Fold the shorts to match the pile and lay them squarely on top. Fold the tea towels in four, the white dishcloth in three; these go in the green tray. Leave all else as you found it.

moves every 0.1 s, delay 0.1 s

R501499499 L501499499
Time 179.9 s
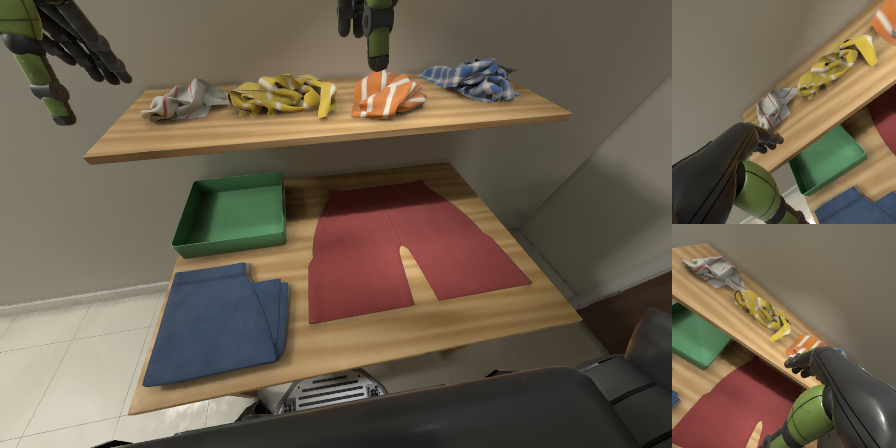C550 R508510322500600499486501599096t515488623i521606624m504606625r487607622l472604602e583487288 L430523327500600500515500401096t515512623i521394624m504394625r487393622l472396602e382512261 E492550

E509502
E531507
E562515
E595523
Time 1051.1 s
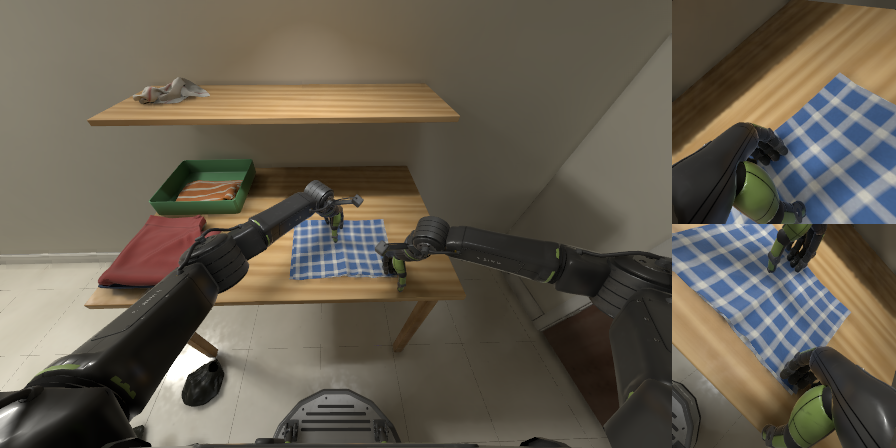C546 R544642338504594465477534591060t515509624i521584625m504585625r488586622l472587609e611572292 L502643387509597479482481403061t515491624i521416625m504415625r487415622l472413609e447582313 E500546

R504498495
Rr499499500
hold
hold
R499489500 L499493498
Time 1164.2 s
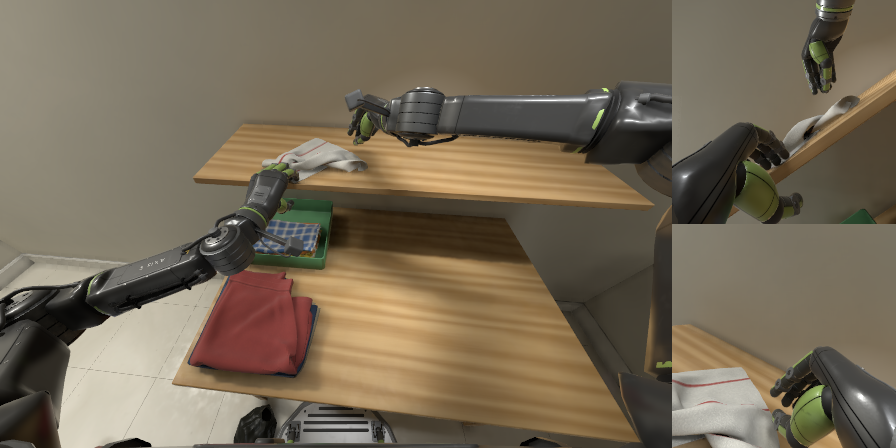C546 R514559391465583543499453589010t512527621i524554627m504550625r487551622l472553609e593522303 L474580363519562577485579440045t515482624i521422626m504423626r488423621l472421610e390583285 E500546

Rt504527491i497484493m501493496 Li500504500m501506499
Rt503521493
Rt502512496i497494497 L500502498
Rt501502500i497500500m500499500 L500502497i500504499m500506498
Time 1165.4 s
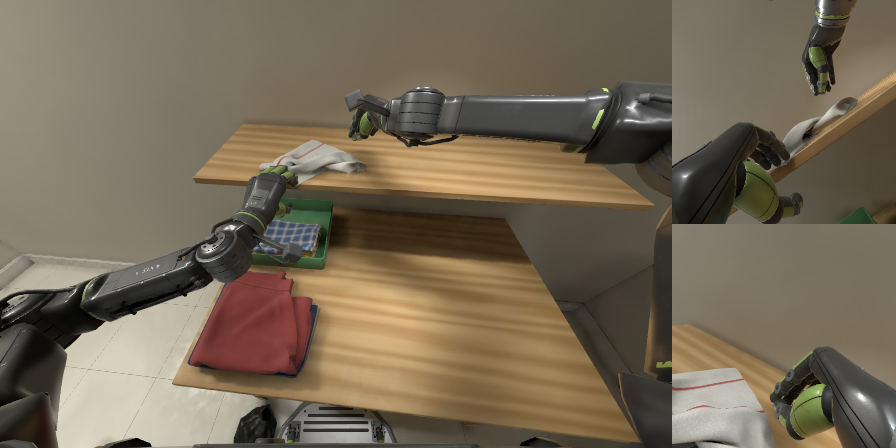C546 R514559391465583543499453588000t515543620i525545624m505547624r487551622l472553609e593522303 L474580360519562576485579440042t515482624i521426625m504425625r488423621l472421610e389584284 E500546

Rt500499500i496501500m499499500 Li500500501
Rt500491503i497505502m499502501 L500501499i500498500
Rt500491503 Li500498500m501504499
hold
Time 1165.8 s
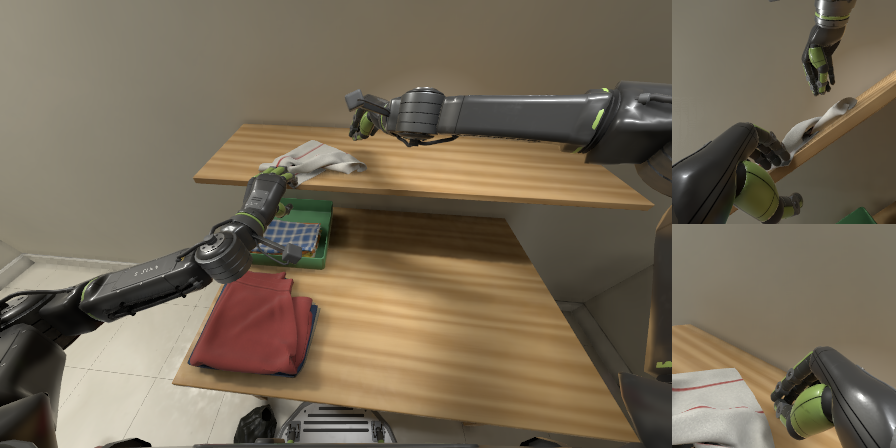C546 R514559391465583543499453588000t514538621i522549625m504548625r487551622l472553609e593522303 L474580360519562576485579440043t515482624i521425625m504424625r488423621l472421610e389584284 E500546

Rt501505498i499496498m500498499
Rt502517494i499490496m501495498 Lt500498500i500502500m500503499r500502500l500501500
Rt503523491i498488494m501494497 L501500500t500495500i500504500m500501500r500504500l500504500
Rt502514495i499492496m501497498 L501498501i500504500m499500500r500504500
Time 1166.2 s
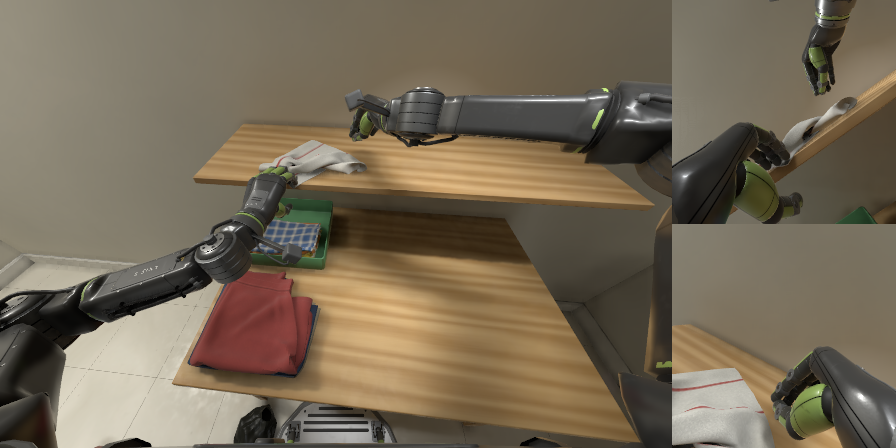C546 R514559391465583543499453589000t515541621i522547624m504547624r487551622l472553609e593522303 L474580360519562576485579440041t515481624i521426625m504424625r488425621l472422609e389584284 E500546

Rt501503499i499496498m500500499 L501497501t500496500i500504500r500504500l500504500
Rt500493502i499501501m499502501 L501496501t500497500i500504500r500504500l500504500
Rt500491502i499502501 L501496501t500497500i500504500r500504500l500504500
Rm500501501 L501496501t500497500i500504500r500504500l500504500
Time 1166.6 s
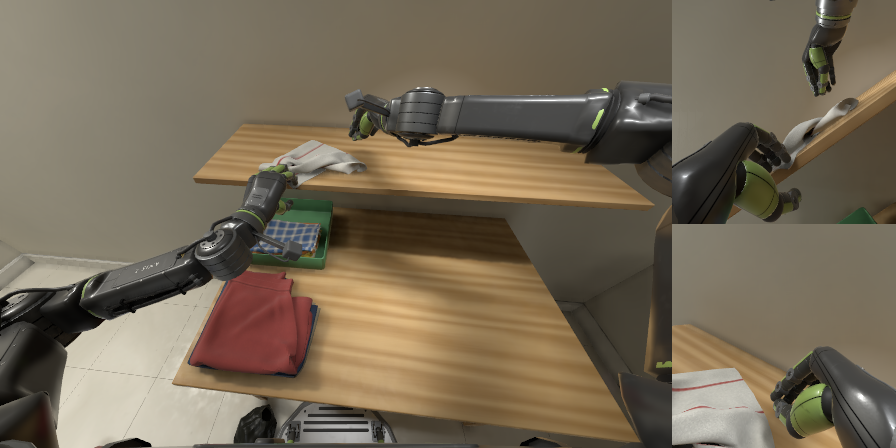C546 R514559391465583543499453589000t514538622i522549625m504548624r487551622l472553609e593522303 L474579361519562576485578440035t515477624i521430625m504424625r488429621l472427610e389583285 E500546

Rt501503499i499497499m500499499 L501496500t500496500i500504500r500504500l500505500
Rt502516495i499491496m501496498 L501497500i500504500r500504500l500505500
Rt503523491i498487494m501494497 L501497500t500496500i500504500r500504500l500505500
Rt502518493i498490495 L501496501t500496500i500504500r500504500l500506500
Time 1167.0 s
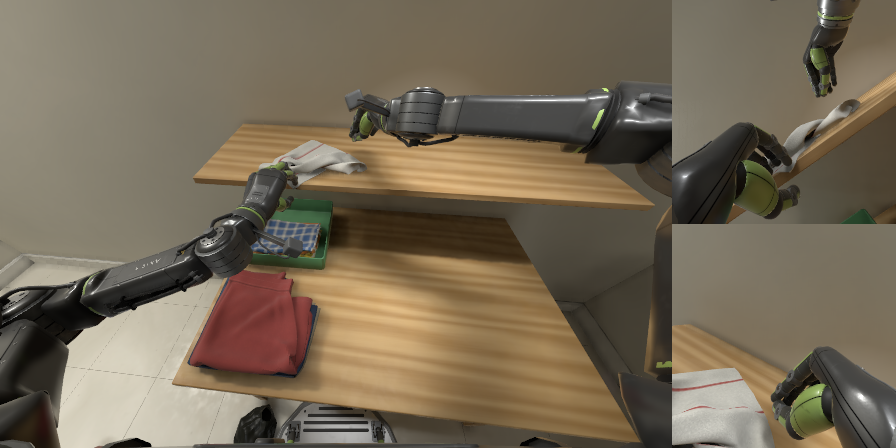C546 R514559391465583543499453589000t515540621i523546624m505547624r487551622l472553609e593522303 L474578361519562576485578440028t515472624i521435625m504424625r488435621l472433610e390583285 E500546

Rt501507497i497495498m500499499 L501496501t500496500i500505500r500504500l500506500
Rt500498501i497500500m499501500 L500496501t500496500i500505500r500504500l500506500
Rt500491502i500502501m499502501 L500497501t500497500i500505500r500504500l500506500
L501497501t500496500i500505500r500504500l500506500
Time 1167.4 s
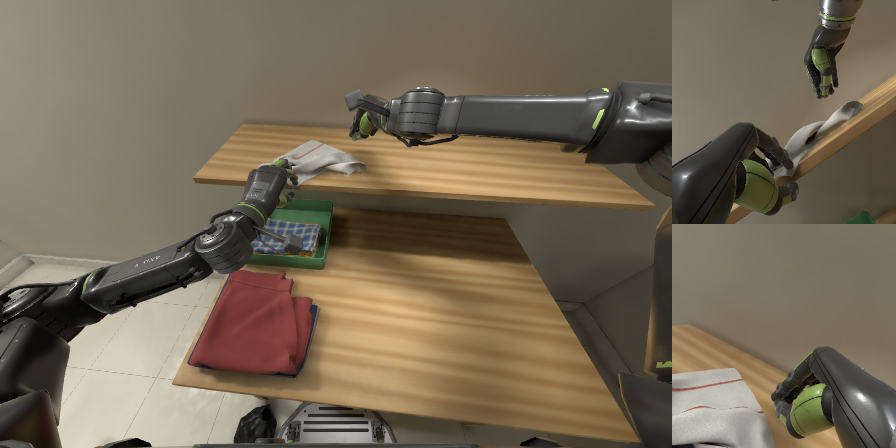C546 R514559391465583543499453589000t514539622i521549625m504548624r487551622l472553609e593522303 L474577362519562576485578440020t515468624i521441625m504424625r488440621l472441610e390582286 E500546

L501497500t500496500i500505500r500504500l500506500
Rt501505498i499497498m500499499 Lt499496500i500505500r500504500l501506500
Rt502517495i499491496m500496498 L500498499t499496500i500506500r500504500l501506500
Rt503523491i498488494m501494497 Lt500496500i500506499r500504500
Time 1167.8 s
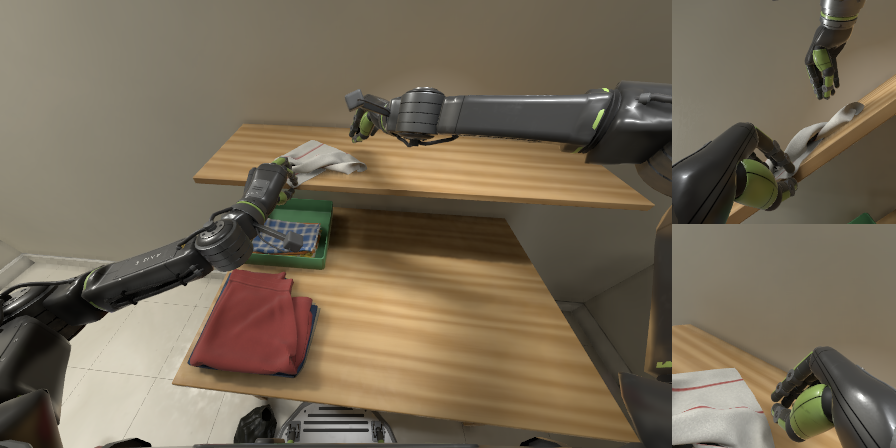C546 R514559391465583543499453588000t515538621i521547624m504547624r487551622l472553609e593522303 L474576363519562576485578440013t515463624i521446626m504424625r488445621l472448610e390582287 E500546

Rt502518493m501496498 Lt500496500i500507498r500504500
Rt501507497i498494497m500499499 Lt500495500r500504500
Rt500498500i499499499m499501500 Lt500495500r500504500
Rt500491502i499502501m499502501 Lt500493499r500504500
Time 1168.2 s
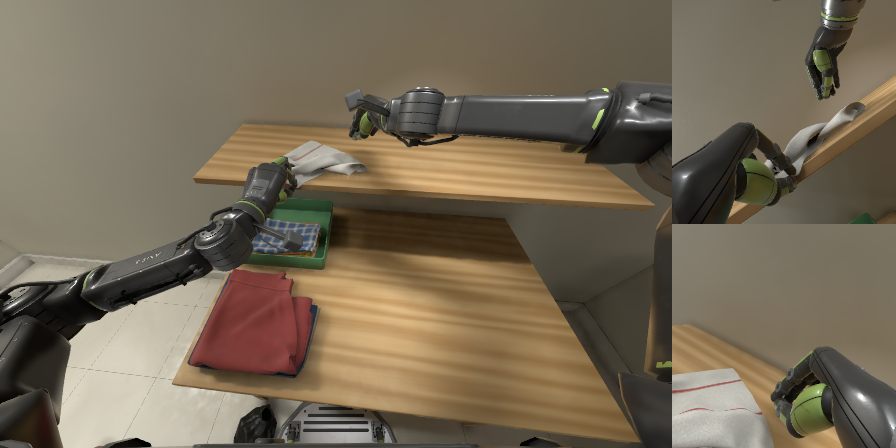C546 R514559391465583543499453589000t514540621i522548624m504547624r487551622l472553609e593522303 L474576363519562576485578440009t515461625i521449625m504424625r488449621l473451610e390582287 E500546

Ri500502501m500502501 Lt500493499r500504500
Rt500495502i500500501 Lt501493499i500501500r499500500l499499500
Rt501510497i499494497m501498499 Lt502486495i499507498m500503500r500490500l500490500
Rt503521492i498488494m501495497 Lt503476489i498513495m501507499r500490500
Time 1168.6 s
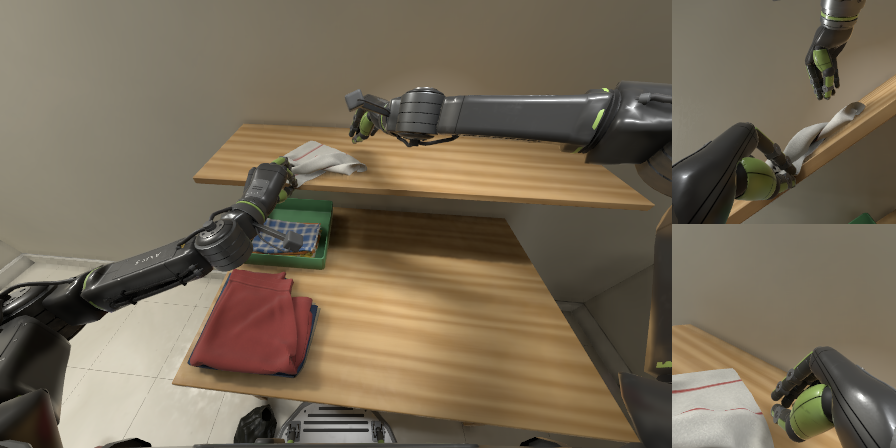C546 R514559391465583543499453588000t514535622i521547625m504549624r487551622l472553609e593522303 L474576363519562576485578440006t514458625i522448626m504425625r487450621l472449610e390582287 E500546

Rt503522491i498489494m500494497 Lt504470485i498518492m501509498r500493500
Rt503514495i499494497m500497499 L501500500r500499500l500498500
Rt502505498i499500499m500499500 Lt506476488i499519492
Rt501495501i499505501m500502501 Lr500501500
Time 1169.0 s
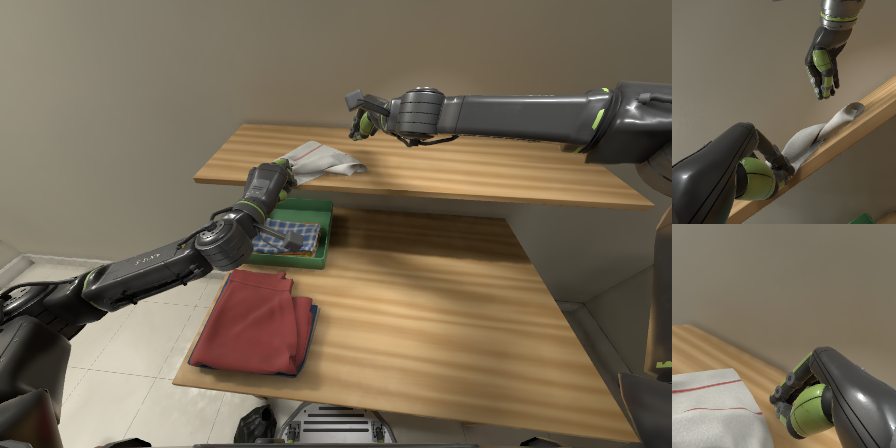C546 R514559391465583543499453588000t514540621i522547624m504547624r487551622l472553609e593522303 L475576363519562576485578440000t510446620i520450625m505433623r488443621l473441610e390582287 E500546

R500499499t500493502i500503501m500502501 Lt508482492
Ll500501500
Rt501499501i500499500 Lr500501500
Rt502512496i499493497m500497498 Lm500503499
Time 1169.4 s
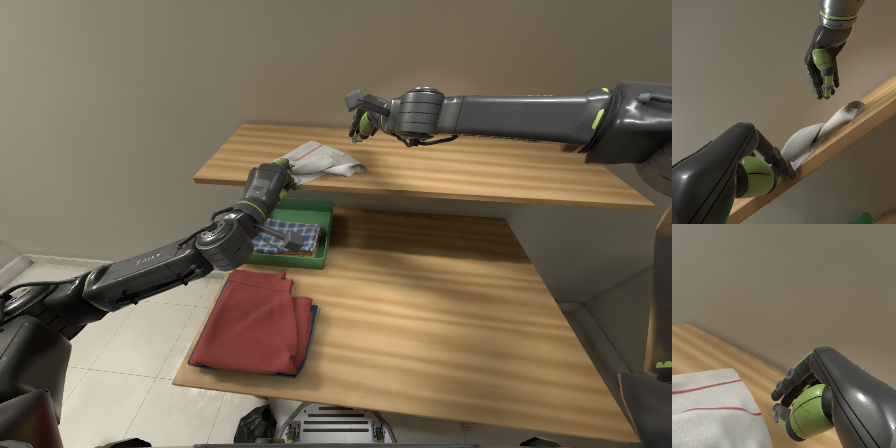C546 R514559390465583543499453589000t514534623i522549625m504549625r487551622l472553609e593522303 L475577363519562576485578440000t510441619i521456624m505431624r487444621l472442610e390582287 E500546

Rt503522491i498488494m500494496
Rt503521491i498489495 L501497498t508486493
Rt502510496i499493497m500498499 L500494496
Rt501500500i499498499m501501501 L499492495
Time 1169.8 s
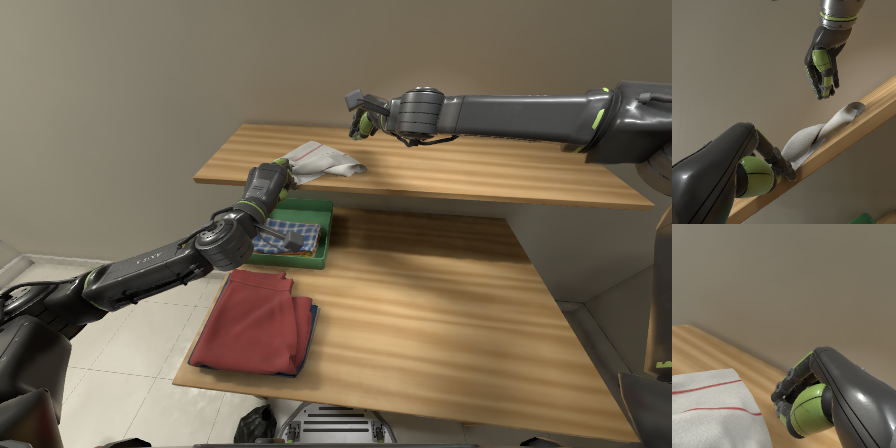C546 R514559390465583543499453589000t514541620i522547624m504547623r487551622l472553609e593522303 L475576362519562576485578440000t510441619i521455624m505432624r487445621l472442610e390582287 E500546

Rt500491503i500502501m500503502 L498492494
Rt500492502m500502501 L498491493499501500500
L498490493498501500500
Rt501508498i499495498m500498499 L498489494497502501500
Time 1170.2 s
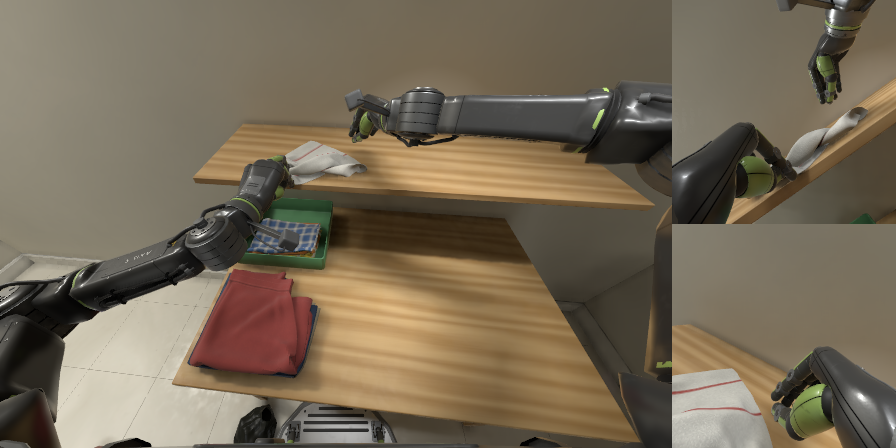C546 R514559390465583543499453588001t514533623i522550625m504549625r487551622l472553609e593522303 L474572360519563575485577438000t510441619i521455624m505432624r487445621l472442610e389579286 E500546

Rt503519493i498489495m501495497 L497489494496503501500
Rt503523491i498488494m501494497 L496490494496503501500
Rt502515493i499491495m500497498 L496491494496502501500
Rt501505498i499496498m500499500 L496491494497502501500
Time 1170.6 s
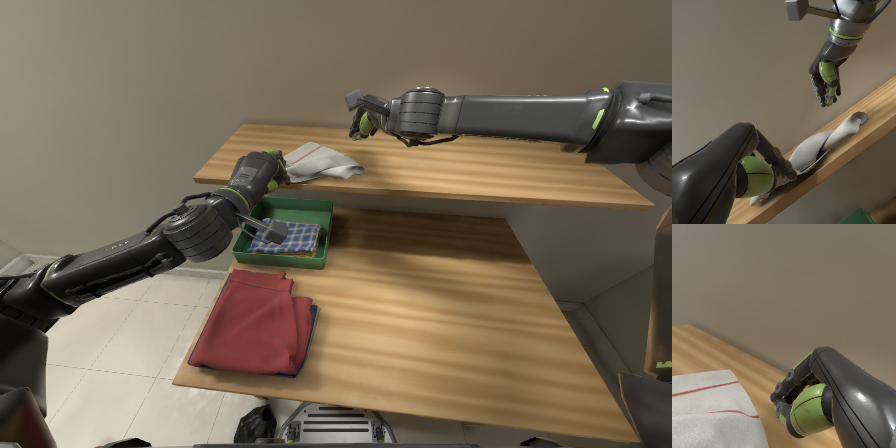C546 R514559391465583543499453589000t515542621i524546624m505547624r487551622l472553609e593522303 L472569358521568570481573434000t510441619i521455624m505432624r487445621l472442610e386574286 E500546

Rt500495502i498502501m500501501 L497492495497502501500
Rt500491502i498503501m500502501 L498494496
Rt500493502 L500496497499501501500
hold
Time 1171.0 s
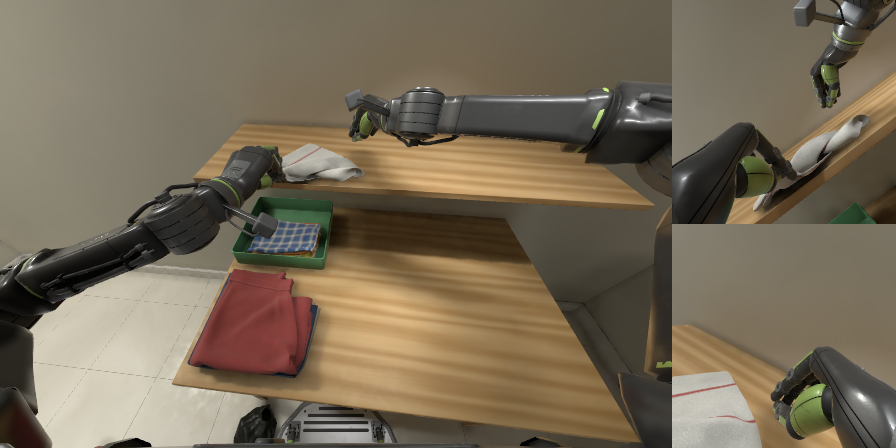C546 R514559391465583543499453588000t514536622i522548625m504548625r487551622l472553609e593522303 L471566356522570568479571433000t510441619i521455624m505432624r487445621l472442610e384571285 E500546

Rt501508498i499496498m500498499 L500499499500500500500
Rt503519493i498490496m500495498
Rt503522491i498488495m501494497
R504497496500500501500t502512495i499496498m500501499r500505500l500504500 L501495499
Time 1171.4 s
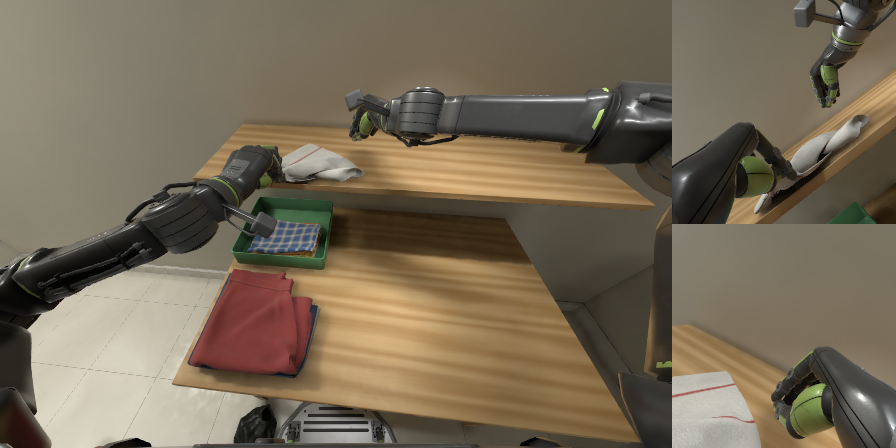C546 R514559391465583543499453589000t515541621i522547624m504547624r487551622l472553609e593522303 L471566356522571567479571433000t510441619i521455624m505432624r487445621l472442610e384571285 E500546

R508495494500500502500t501493501i500511501m500514501r500514501l499514501 L502490499500501500500
R511494493500500503500t500477503i499527502m499525502r500523500l500523500 L503487500
R511494492500500503500t500475504i500527502m500525502 L503486500500501499500e500491504
R511494492500501503500i499519500 L502486499
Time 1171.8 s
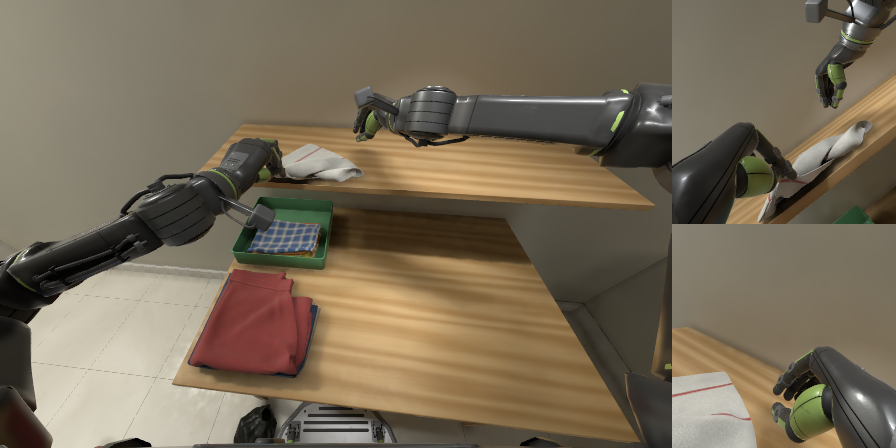C546 R518558388462582543501454589030t515524623i522569626m504569625r487571622l472574610e598522300 L471562357523571567478571433000t510441619i521455624m505432624r487445621l472442610e384568286 E500546

R510495491500501503500m500507500r500505499l501505499 L501486499500501500500
R510495491499500504500t500498500 L502485500500501500500
R511495491499500504500 L502485500500501499500
R511496490499500503500t500501500 L502485499500501499500
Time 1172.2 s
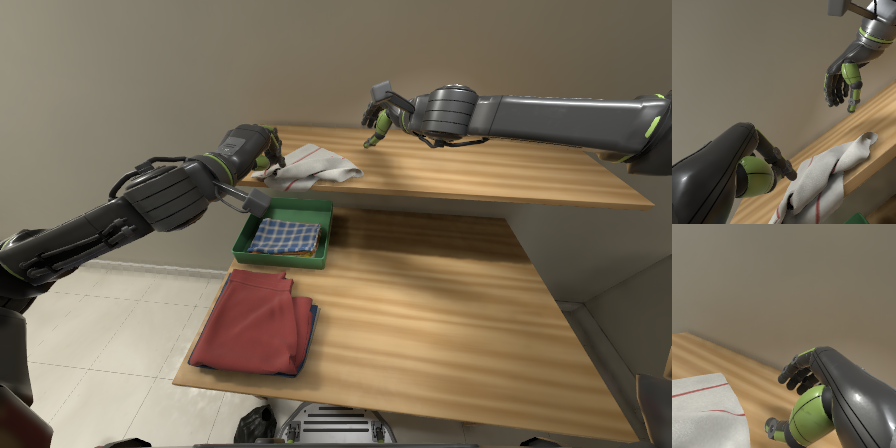C546 R521556385459580543504454589044t515517624i521576625m504576626r487576621l473578609e602523298 L472556357524571566478571433000t510441619i521455624m505432624r487445621l472442610e385565288 E500546

R511496489500500503500 L502485499t508488493i499509495
R511496489500500504500e511500490 L502483500500501500500
R511496489499501504500e511500489 L502483500500502500500
R511496488499501504500 L502482499500502499500t508494498i502505497m500502500
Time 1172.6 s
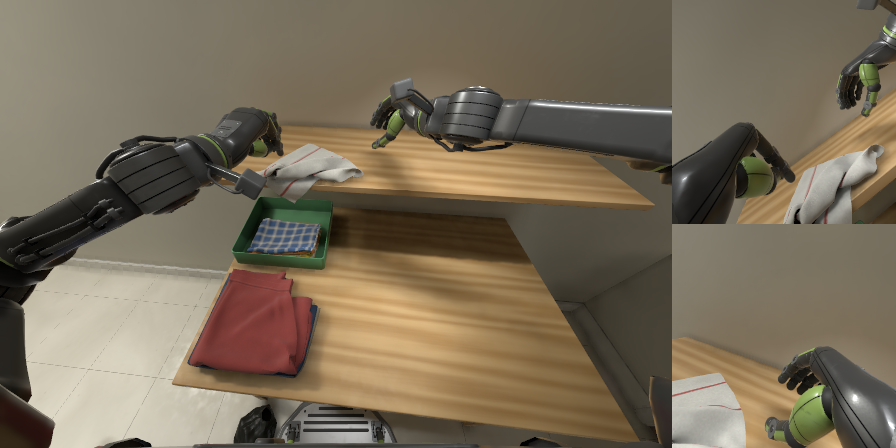C546 R527554380454578543508455589044t515517624i521576625m504576626r487576621l473578609e608523292 L473549357526571566477570433000t508441618i518457622m504431624r487445621l472442610e386561290 E500546

R511497487499500504500 L503482499t506516508i504492502m500499502r500502500l500503500
R511497487500500504500 L503482499500501499500m500502502r500504500l500505500
R511498486499500505500 L503481499t504515506i502492502m500504501r500504500
R510499486499501506500 L502481499500501499500m500506500e502490504
